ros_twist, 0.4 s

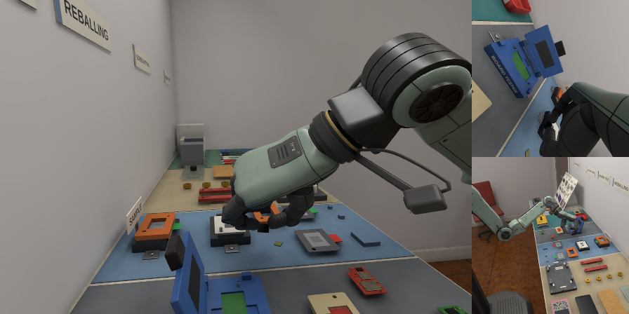R 650 -37 55, -8 -56 -82, 99 -15 0, 2, tips 22 40 129, 24 71 130, 8 52 83, -14 50 73. Base. Camera 764 299 234, -21 -96 -20, -98 22 -2

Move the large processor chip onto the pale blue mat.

twist: {linear: {x: -0.003, y: 0.012, z: -0.002}, angular: {x: -0.04, y: 0.01, z: 0.01}}
gripper: {position: 0.000}
thumb: {thumb_x: 0.000, thumb_y: 0.000, thumb_z: 0.000}
index: {index_x: 0.000, index_y: 0.000, index_z: 0.000}
middle: {middle_x: 0.000, middle_y: 0.000, middle_z: 0.000}
ring: {ring_x: 0.000, ring_y: 0.000, ring_z: 0.000}
cmd_vel: {linear: {x: 0.000, y: 0.000}, angular: {z: 0.000}}
